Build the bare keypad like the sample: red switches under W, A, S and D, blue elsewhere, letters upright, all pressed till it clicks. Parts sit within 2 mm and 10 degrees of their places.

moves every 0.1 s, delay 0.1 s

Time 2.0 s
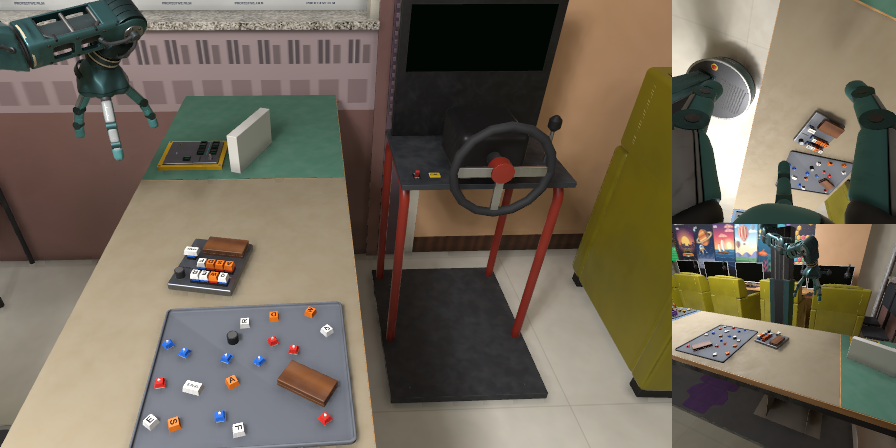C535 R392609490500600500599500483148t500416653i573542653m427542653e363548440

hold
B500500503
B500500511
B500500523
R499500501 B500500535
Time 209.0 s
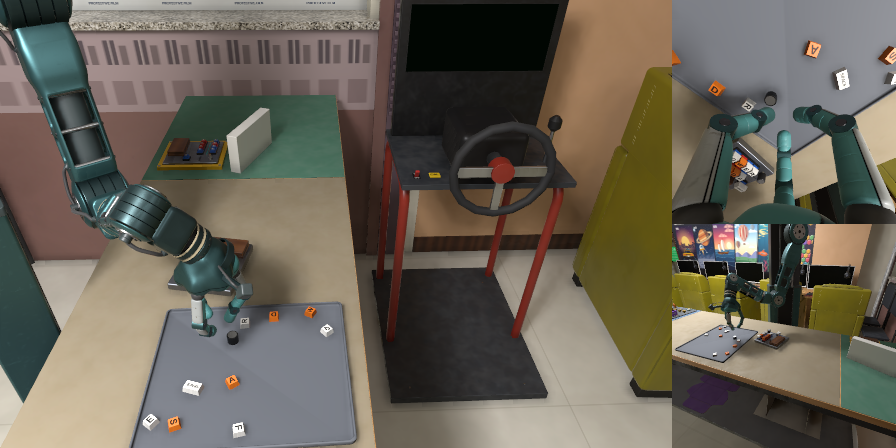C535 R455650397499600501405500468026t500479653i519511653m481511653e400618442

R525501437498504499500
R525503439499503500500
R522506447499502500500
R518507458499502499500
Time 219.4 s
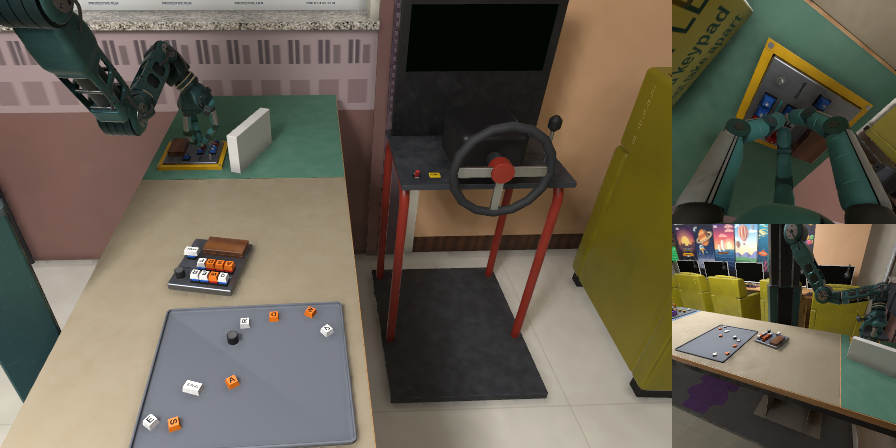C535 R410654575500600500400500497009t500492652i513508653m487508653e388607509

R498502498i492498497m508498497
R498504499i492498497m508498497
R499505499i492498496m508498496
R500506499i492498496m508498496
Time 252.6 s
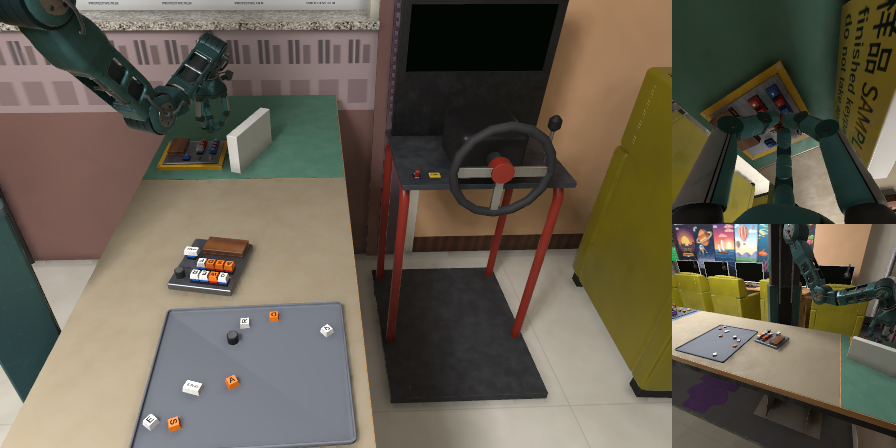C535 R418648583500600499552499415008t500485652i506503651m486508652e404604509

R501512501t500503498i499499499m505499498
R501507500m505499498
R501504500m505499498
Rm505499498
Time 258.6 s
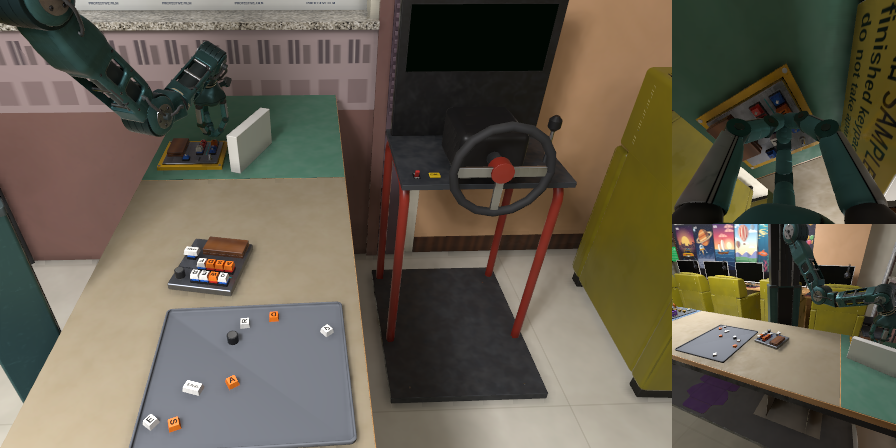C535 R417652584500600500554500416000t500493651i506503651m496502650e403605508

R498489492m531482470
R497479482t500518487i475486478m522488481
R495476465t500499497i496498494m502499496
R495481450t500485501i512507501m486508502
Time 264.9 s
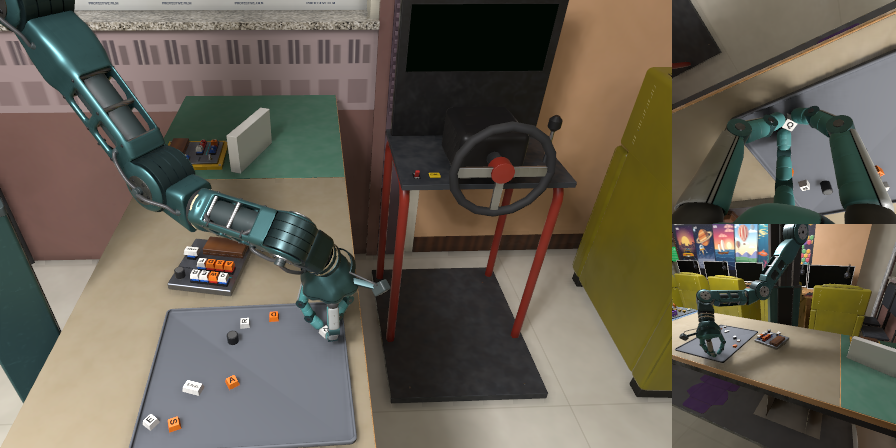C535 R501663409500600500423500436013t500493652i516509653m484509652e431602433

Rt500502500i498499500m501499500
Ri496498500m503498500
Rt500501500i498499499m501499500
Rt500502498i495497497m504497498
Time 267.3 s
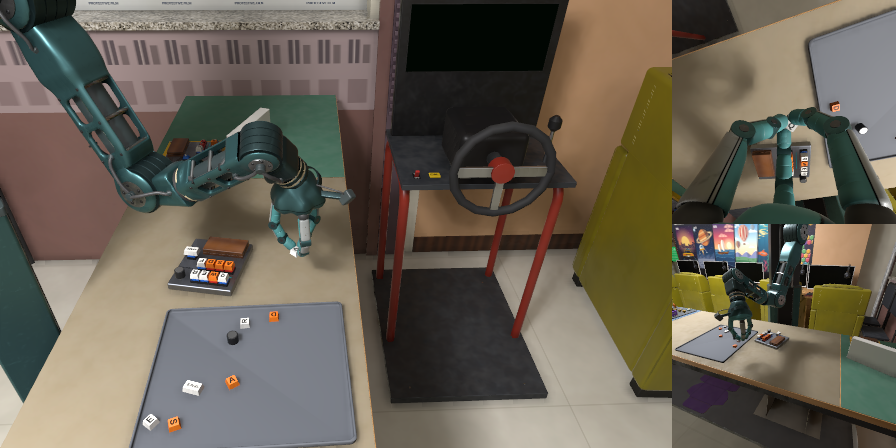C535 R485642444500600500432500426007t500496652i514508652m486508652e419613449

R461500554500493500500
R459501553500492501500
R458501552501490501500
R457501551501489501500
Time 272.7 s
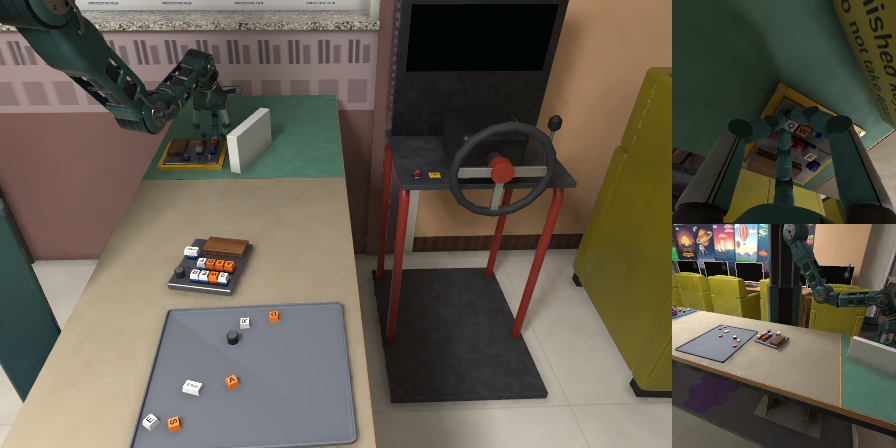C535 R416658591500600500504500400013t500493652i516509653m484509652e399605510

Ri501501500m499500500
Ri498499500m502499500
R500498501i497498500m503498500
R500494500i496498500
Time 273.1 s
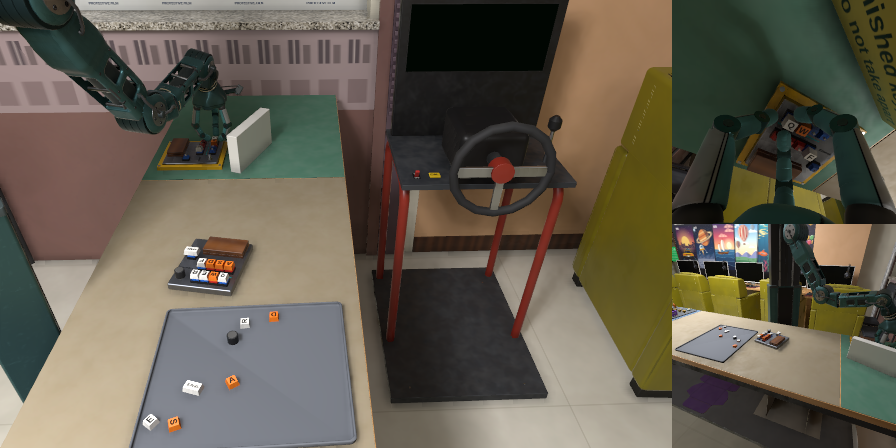C535 R416658591500600500504500400024t500482652i519511653m482510652e399605510

R500491500
R500491500
R500494500
R500497500
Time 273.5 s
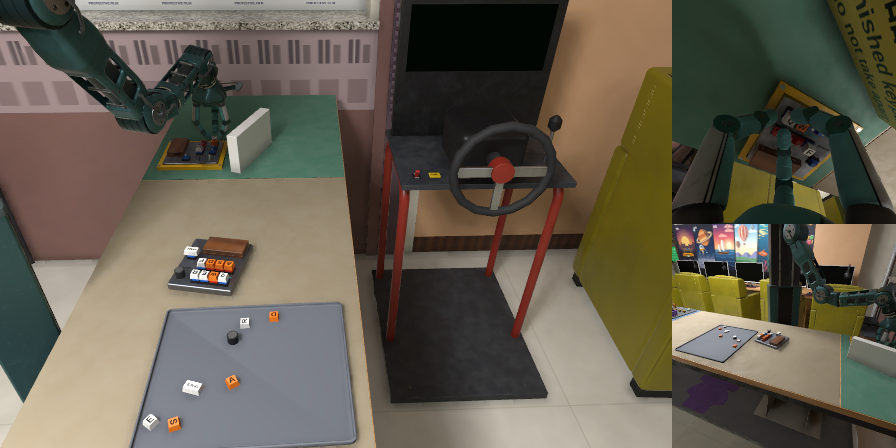C535 R416655591500600500504500400020t500482652i516509653m484509652e399605510

hold
hold
R501500495t500504500i495497500m504498500
R501500491
R500501492t500504500m504498500
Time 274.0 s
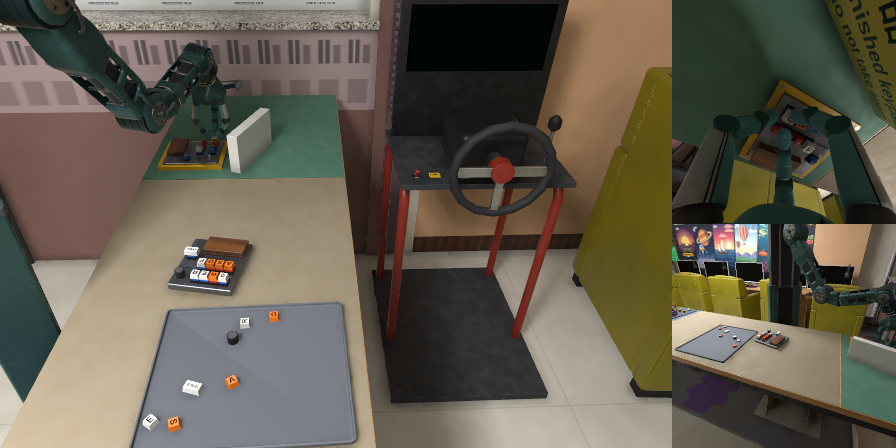C535 R416654590500600500504500400018t500483652i515509653m485509652e399605510

R500501497t500504500i495497499m504498500
R500502500t500504500i495497500m504498500
R500502501t500504500m504498500
R500504500t500504500i496498500m504498500
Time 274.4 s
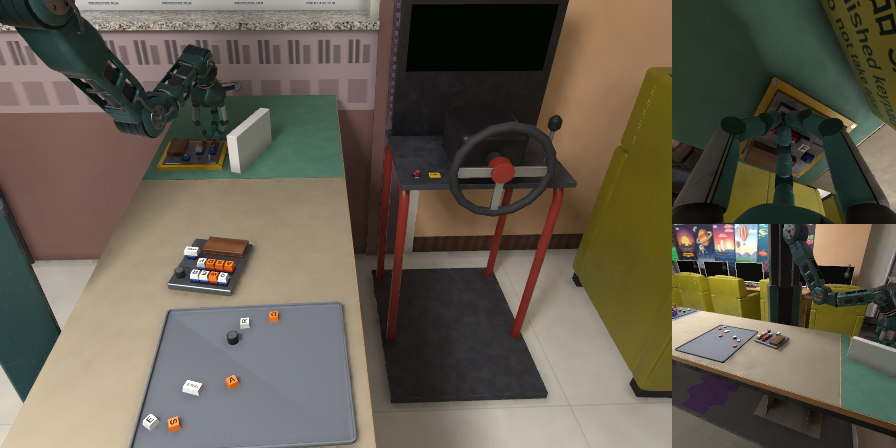C535 R416654588500600500504500400006t500488652i509505652m490506652e399606508

R500506500t500504500i496498500m504498500
R500509499t500505500m504497500
R500512499t500502499i496498498m503498498
R499513499t500505498i493496497m506496497
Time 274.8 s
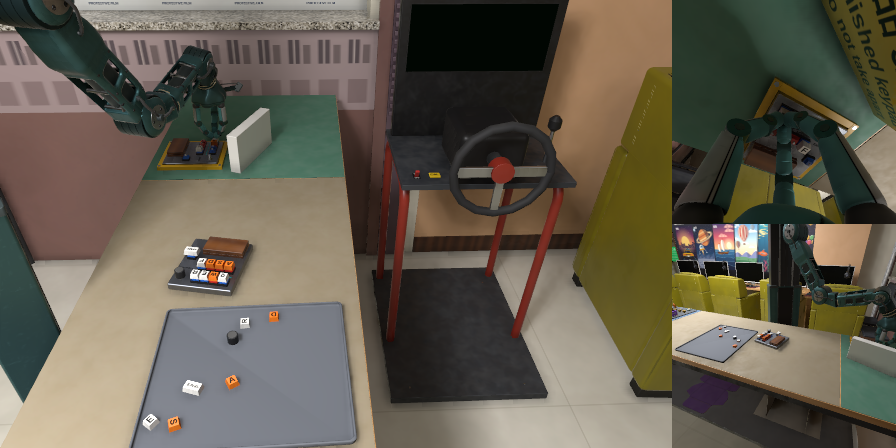C535 R416655588500600501504501400000t500492653i506504653m492505653e399606508

R499513500
Rt500505498i493496497
R499511500
R499505500
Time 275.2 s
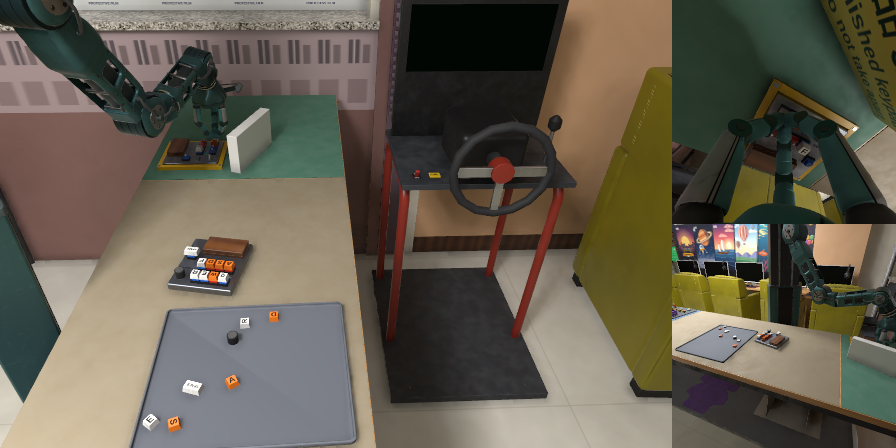C535 R417655588500600501504501400000t500492653i506504653m493504653e399606508

R499498500
R499493499
R499490499
Ri494496497
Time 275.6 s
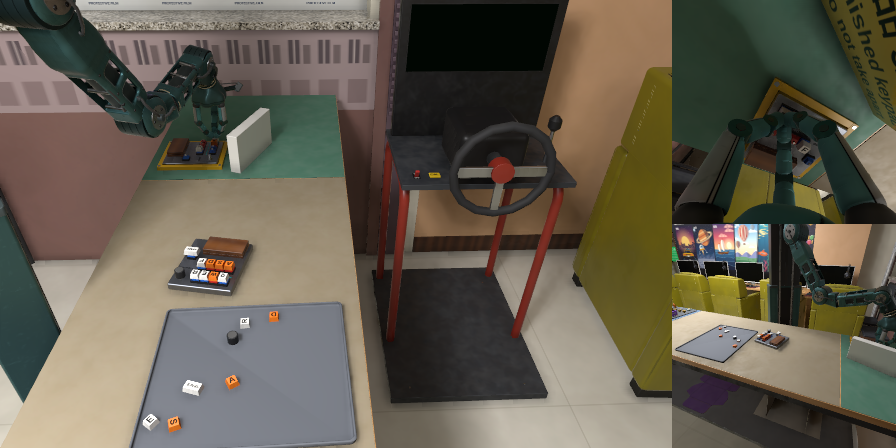C535 R416654589500600500504500400000t500492653i506504653m493504653e399606508

Rt500504498
hold
hold
hold
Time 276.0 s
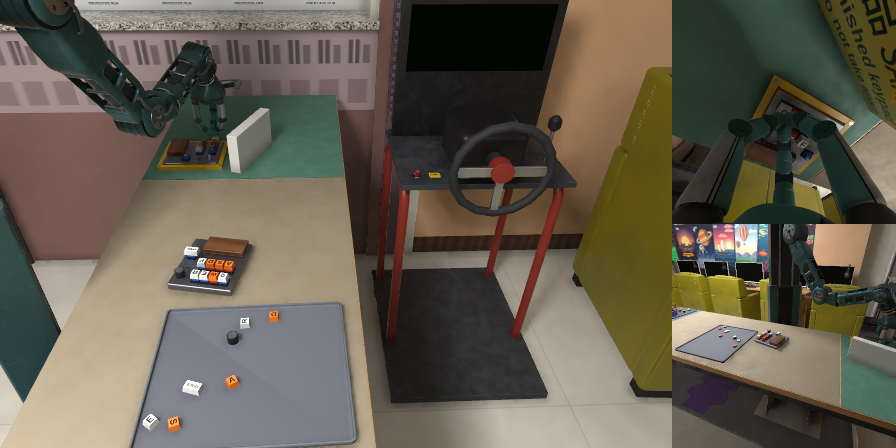C535 R416652588500600500504500400000t500492653i506504654m493504653e399606508

R500499500
R498497493t500502498i496498497m504498498
R494494482500499500500t500495499i503502499m498501499
R491493467t500488499i511506499m491505499
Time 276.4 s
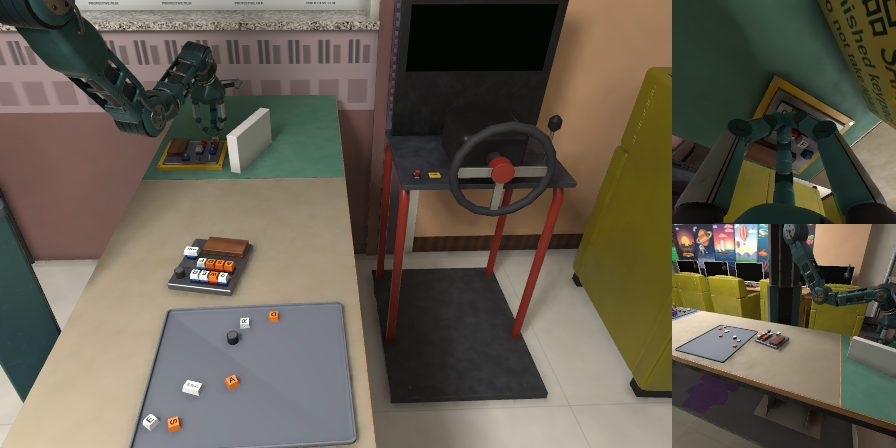C535 R416652588500600500504500400000t500492653i506504654m493504653e399606508

R488493454500498500500t500487500i513507500m489507500
R489496443
R490498437t500496500
R494500434i502501500m498501500
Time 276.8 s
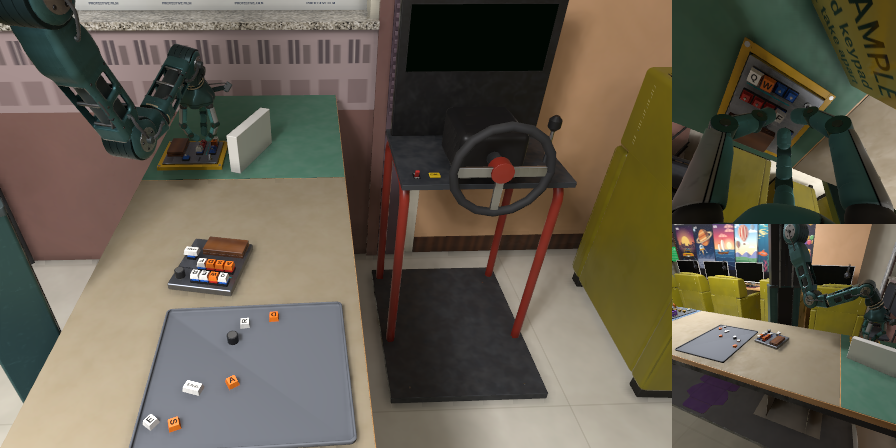C535 R411649571500600501506501400024t500479652i517510653m483510653e395615493

R499501433499502500500
R505501433499505500500t500501500
R509501434498507501500
R514500435498510500500
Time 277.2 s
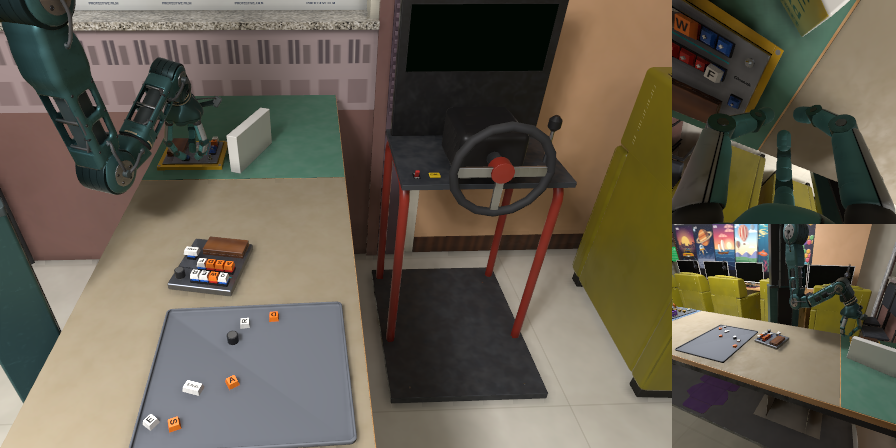C535 R410649544500600501503501400027t500478652i519511653m482511653e389621470

R518500436499513500500
R522501436499517500500
R526501438499521500500
R529501439499525500500
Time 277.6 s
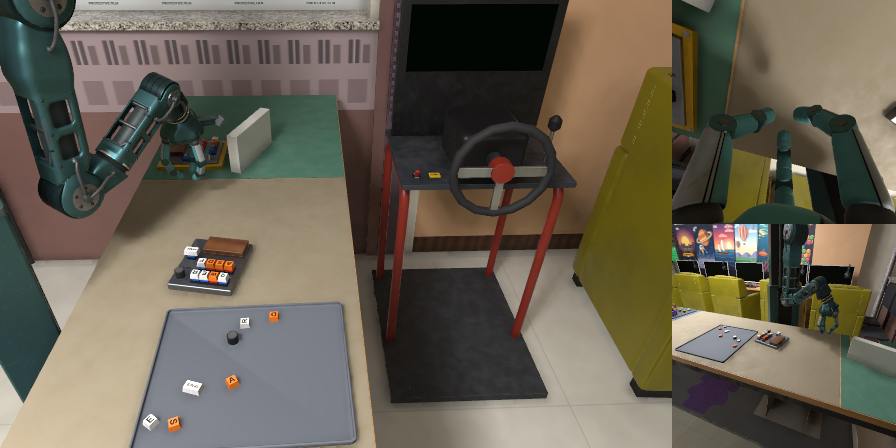C535 R416649518499600501486501401026t500479652i519511653m482511653e378620453

R532501441499528499500
R535501442498530499500
R536501443498532499500
R538500443498532500500
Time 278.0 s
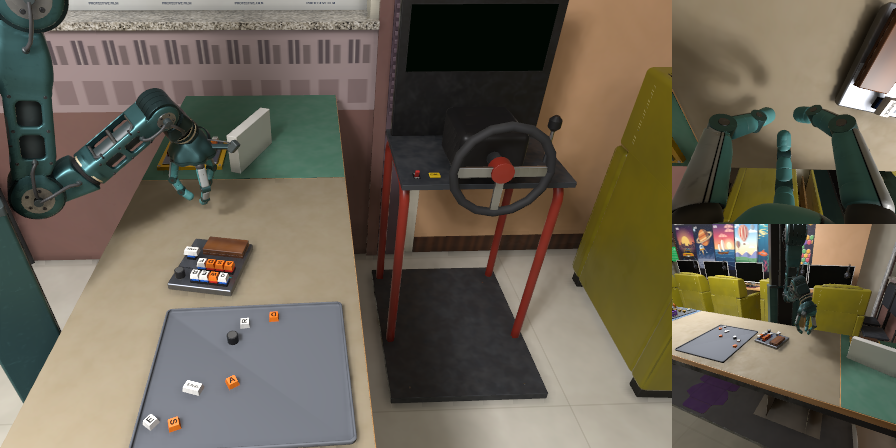C535 R428649494499600501450501413026t500479652i519511653m482511653e365618452

R539500443499530500500
R540500444499528499500
R540501444498526499500
R540501444498523500500
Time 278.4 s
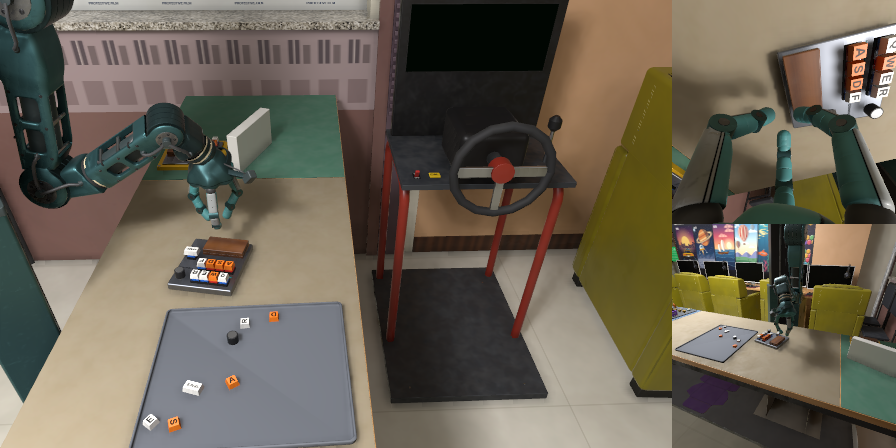C535 R443649471499600501419500441026t500479652i519511653m482511653e369620462

R540500444498520500500
R540500443499518500500
R539500443499516499500
R537502443499515499500
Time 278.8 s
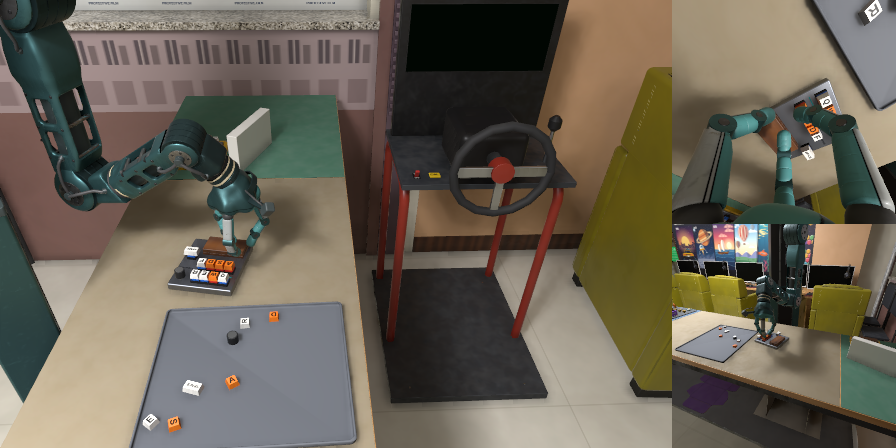C535 R458649448499600501406499467026t500479652i519511653m482511653e386621461

R534504444498513500500
R529506450499510500500
R522507460499507499500
R515510472499506499500
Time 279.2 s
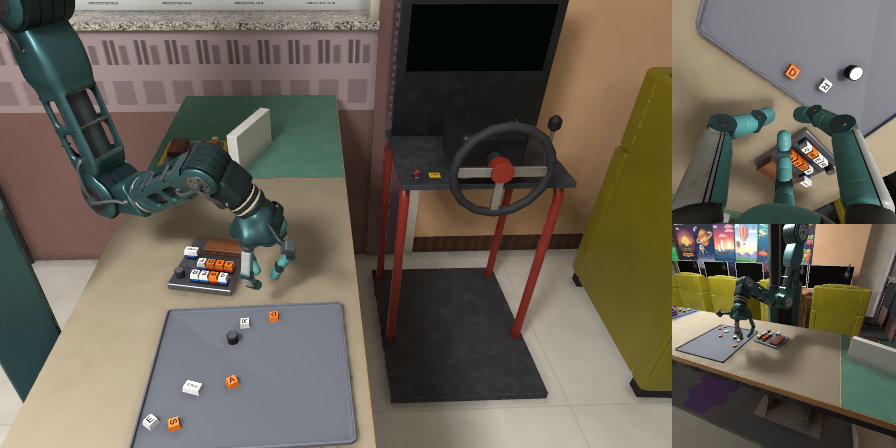C535 R471651426499600501401499484026t500479652i519511653m482511653e401619453

R510512480
R506512488499502500500
R503510494
R501507498
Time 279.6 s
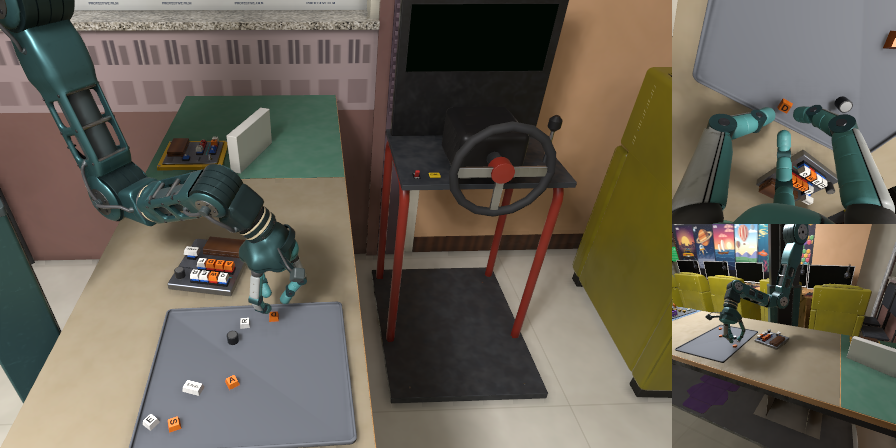C535 R476655417499600500401499490026t500479652i519511653m482511653e406618449

R500504500
R499502500
hold
R500501500
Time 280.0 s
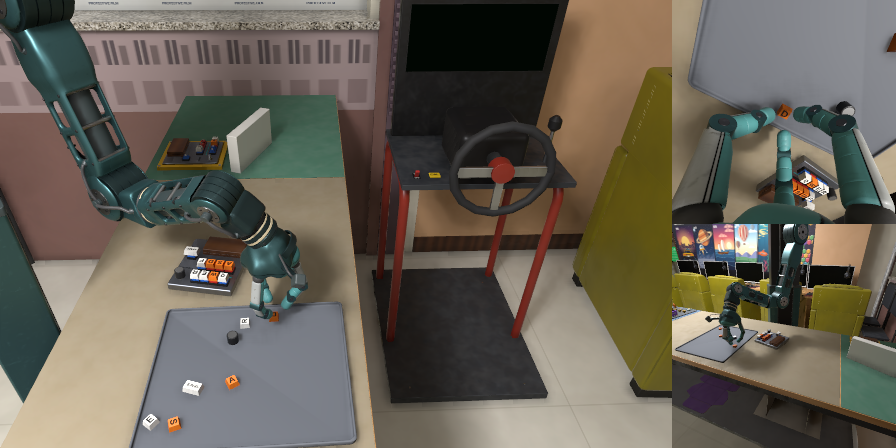C535 R476657417499600500400499490026t500479652i519511653m482511653e405618449

hold
hold
hold
R502501501500501499500i498499499m501499499
R503503501t500503499i495497498m505497498
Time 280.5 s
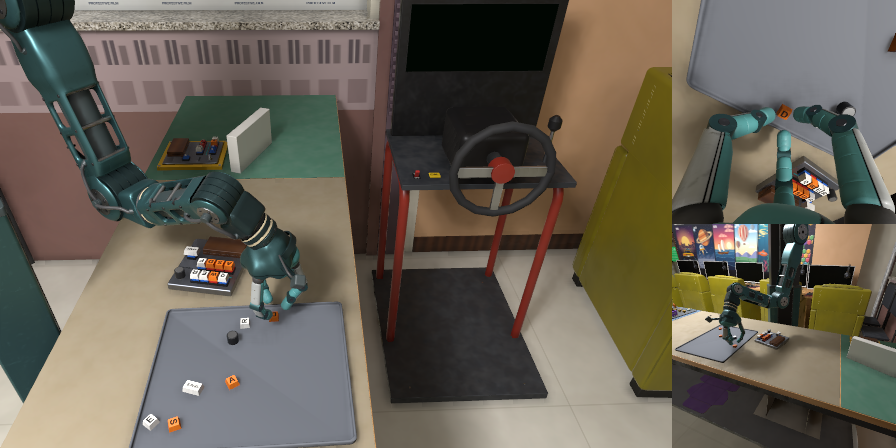C535 R476658417499600500400499490026t500479652i519511653m482511653e405618449

R502508501t500502500i498499500m502499500
R501511500i498499499m502499499
R500511500t500502499i497498499m502499499
R500509500t500501500i499500500m501500500
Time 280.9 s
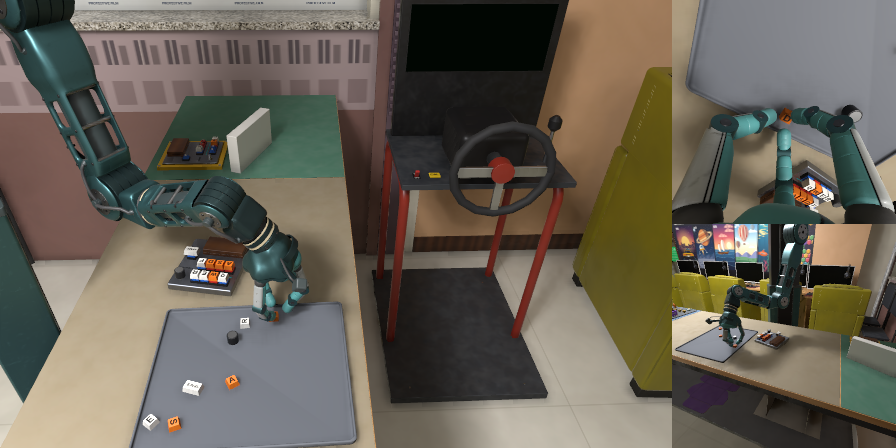C535 R477660417500600500400500491021t500481652i516509652m484509652e405618450

R500506500t500502499i497498499m502499499
R500504501m502499500
hold
Rt500501500
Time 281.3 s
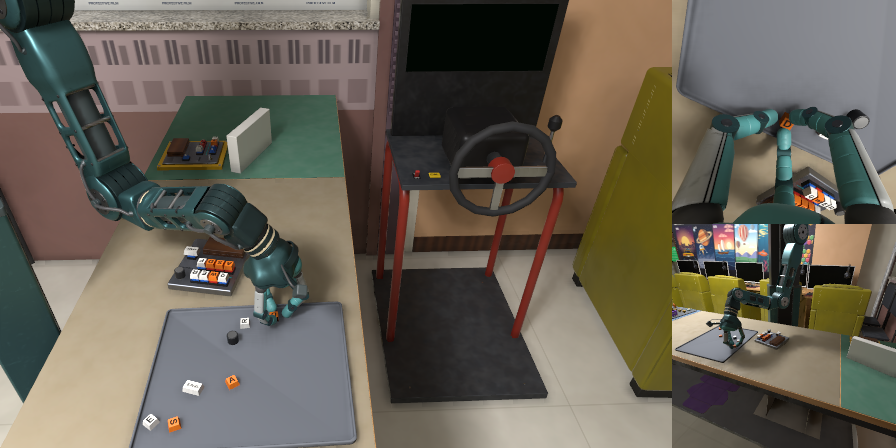C535 R477663417500600500400500491017t500483651i514508651m486508651e404618450

hold
Rt500498502i503501502m497502502
Rt500500501
Rt500503501i502501501m498501501
Rt500505500
Rt500505500
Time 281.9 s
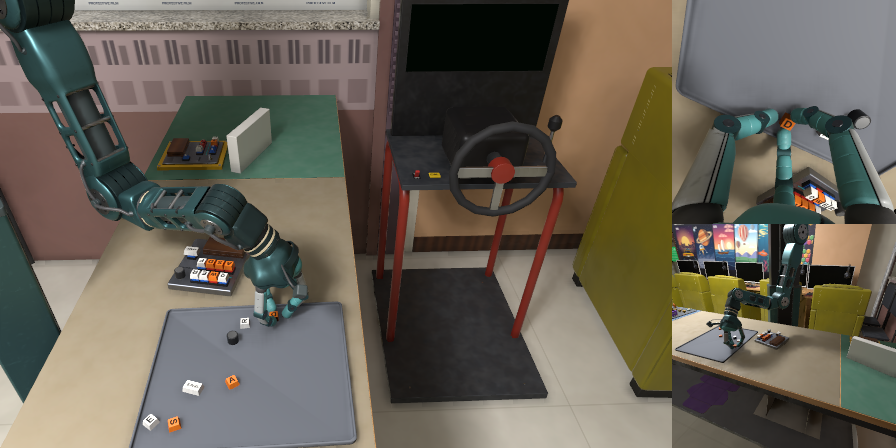C535 R477663417500600500400500491019t500483652i516509653m484509653e404618450

Rt500505500
Rt500505500
Rt500505500
Rt500505500
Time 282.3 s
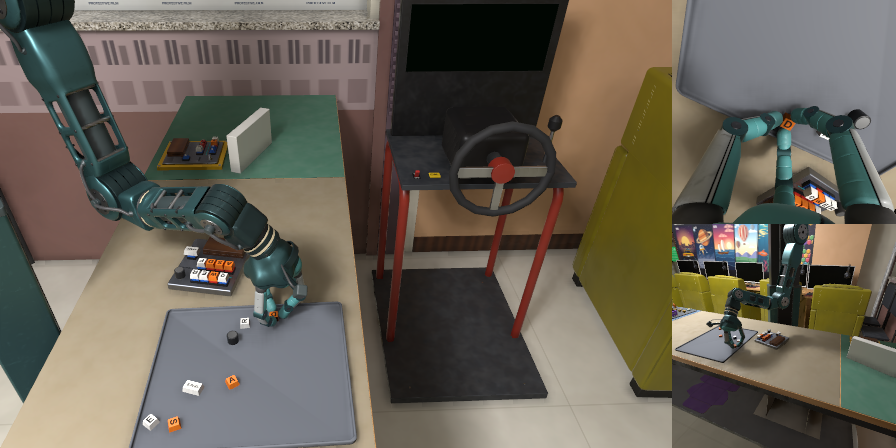C535 R477663417500600500400500491015t500490653i516509652m484509653e404618450

Rt500501499i498499499m503499499
Rt500504497i493496497m507496497
Rt500502500i496498500m504498500
Rt500499500i501500500m500500501
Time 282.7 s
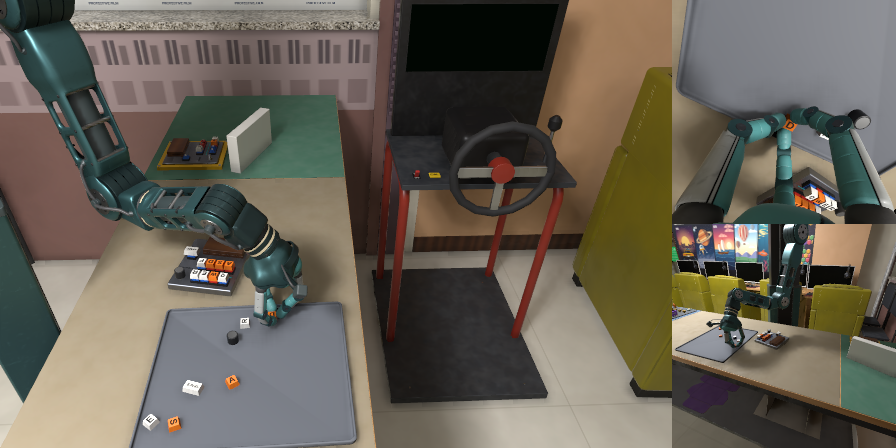C535 R477663417500600500400500491010t500494651i515508652m486508652e404618450

Rt500502499i496498498m504498498
Rm505497497
Rt500504499i495497498
Rt500503499
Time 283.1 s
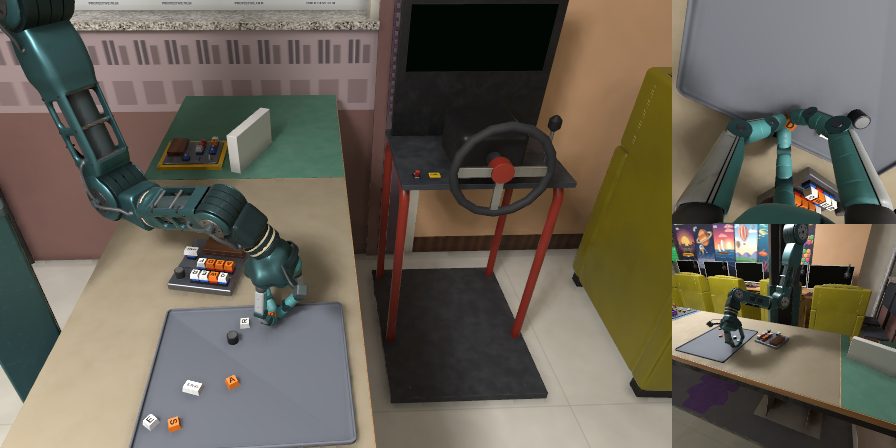C535 R477663417500600500400500491008t500495651i514508652m487508652e404618450

Ri495497498
hold
hold
R500498500
R500495500
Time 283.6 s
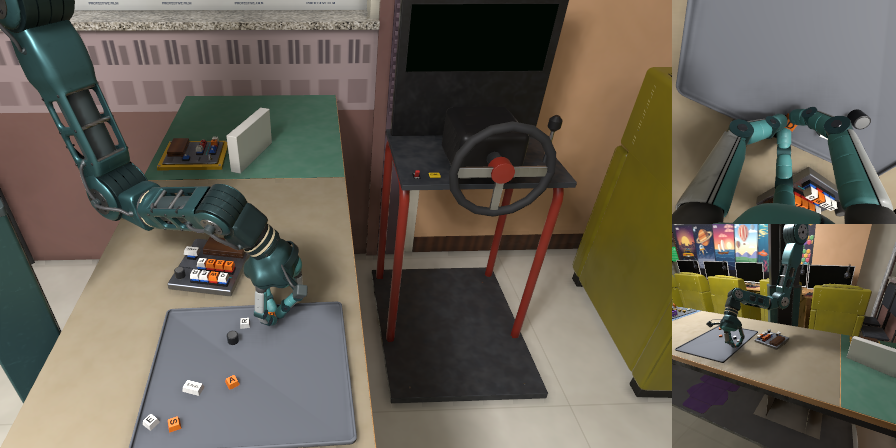C535 R477663417500600500400500491008t500495651i514508652m487508652e404618450

R500491500
R499488501
R496482507500499500500
R491477515500498500500
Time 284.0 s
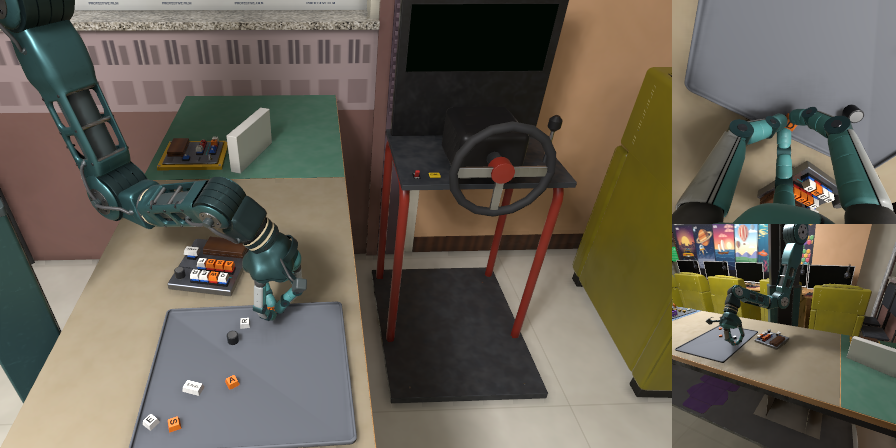C535 R477659418500600500400500491008t500495651i514508652m487508652e404618450

R483476530500495500500
R476480543501492500500
R470487552501489500500
R466494557500488501500
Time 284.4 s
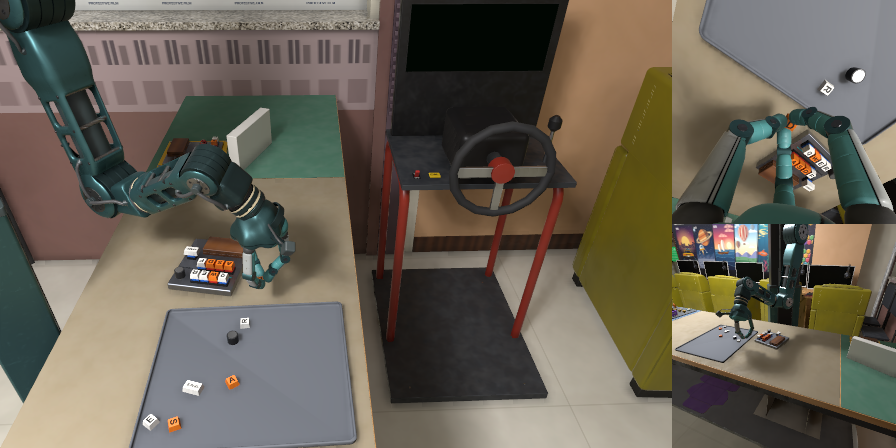C535 R469650431501600500401501483008t500495651i514508652m487508652e399620454

R465498559500486501500
R465500559501484501500
R465501559501481501500
R465501559501479500500
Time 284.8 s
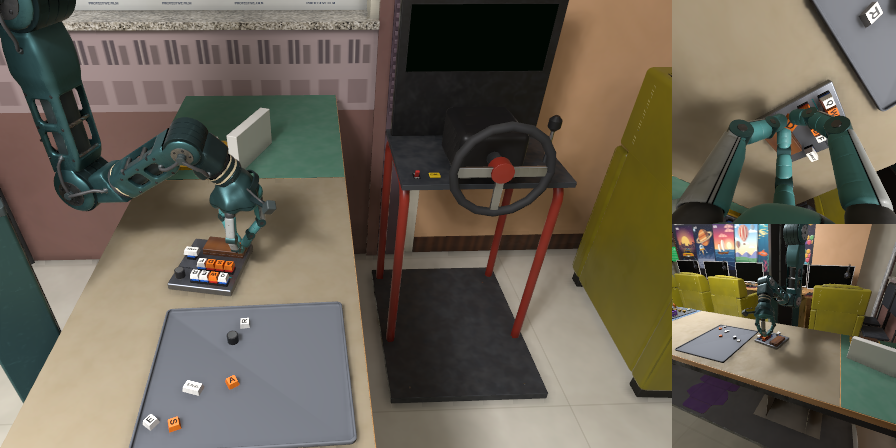C535 R456649455501600499407500463008t500495651i514508652m487508652e384621462

R466501559501477500500
R466501559501475500500
R467501560501472501500
R467500561501471501500
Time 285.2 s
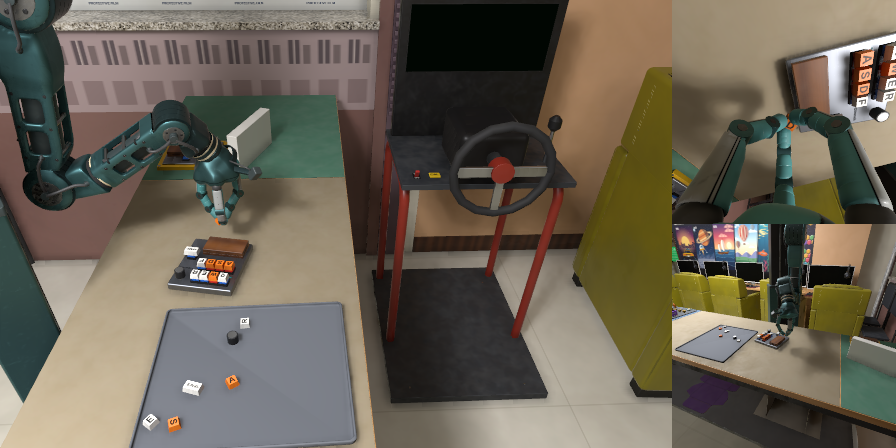C535 R442649479501600499424500435008t500495651i514508652m487508652e370620460

R468500562501471501500
R469501562501472500500
R471501563501474501500i494498497m505499498
R472501563501476501500i494498497m505499498
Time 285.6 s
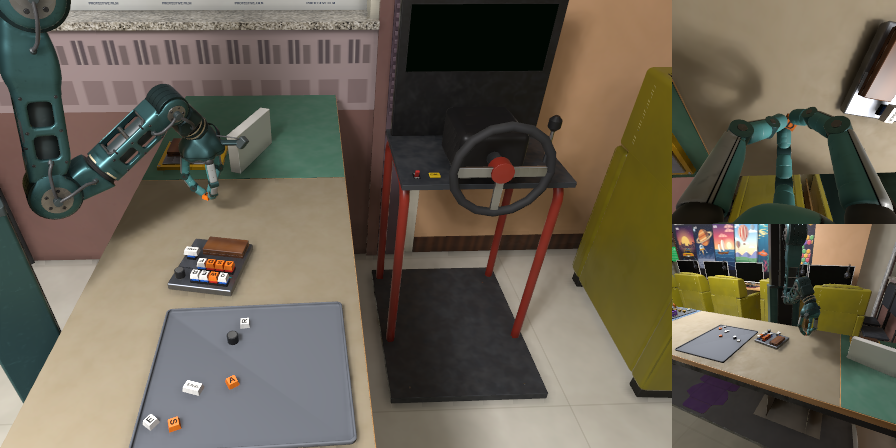C535 R429649504501600499456499410008t500495651i514508652m487508652e372620453

R473500564501478501500i494498497m505499498
R474500565502481501500i495498498m505499498
R476500566502484501500i495498498m505499498
R477500566501487501500i495498498m505499498
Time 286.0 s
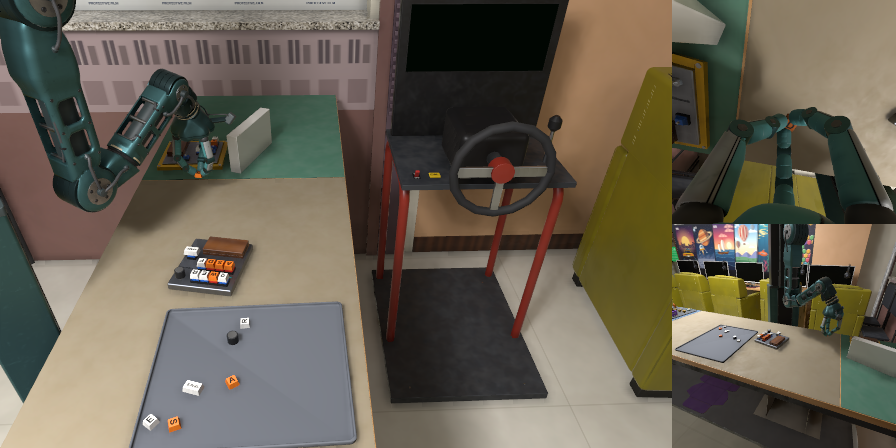C535 R419649529501600499483499401007t500495651i514508652m487508652e384621460

R479500567501489501500i494498498m505499499
R482500568501491501500i494498498m505499499
R485501567501493500500i494498498m505499498
R487501565501495500500i494498498m505499498
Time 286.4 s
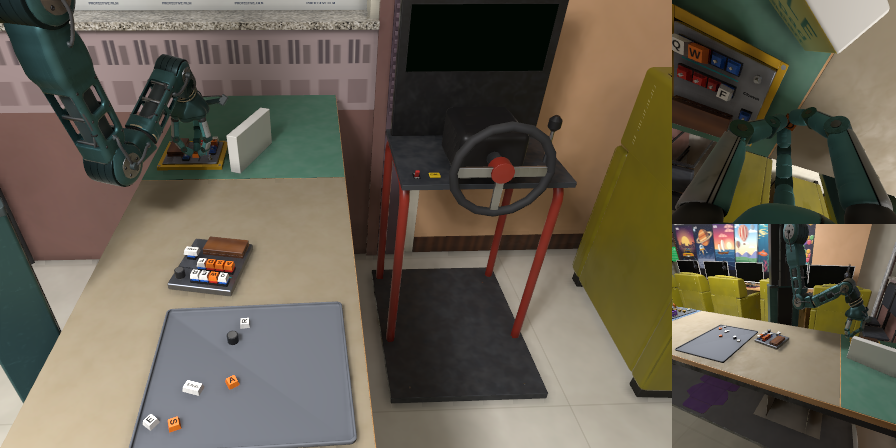C535 R411650556500600499498499400008t500495651i514508652m486508653e391619479

R491502554501497500500i494499497m505499497
R495502541501498500500i494498497m505499498
R497504530i494499497m505499498
R498505523502499500500i494499498m505499498
